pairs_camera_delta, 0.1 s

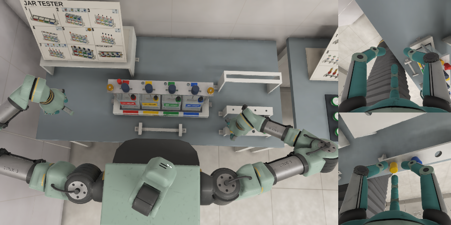R 319 87 1217, 0 25 97, 67 72 -18, 35, tips 0 -26 147, 22 13 146, -22 13 147. L -434 -19 1015, 0 24 97, 4 -97 24, 47, tips 0 31 147, 27 -16 147, -27 -16 147. Base. Camera 1283, 0 -24 -97

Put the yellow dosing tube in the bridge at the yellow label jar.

R: position x=+0 y=+2 z=+4 rotation rx=+0.2 ry=+0.1 rz=+0.0 grip=+1 index index_x=+0 index_y=+0 index_z=+0 middle middle_x=+0 middle_y=+0 middle_z=+0 | L: position x=+0 y=+0 z=+0 rotation rx=+0.1 ry=+0.0 rz=+0.0 grip=+1 index index_x=+0 index_y=+0 index_z=+0 middle middle_x=+0 middle_y=+0 middle_z=+0 | base forward=+0 left=+0 turn_left=+0.0
